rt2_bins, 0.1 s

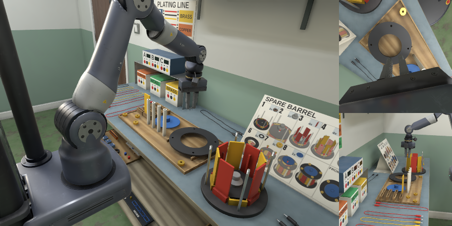R 533 46 220, 0 0 -100, -92 38 0, 19. Base. Camera -73 -557 605, 56 70 -45, 79 -61 4

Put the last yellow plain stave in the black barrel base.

0 127 150 126 128 128 134 211 128 128 128
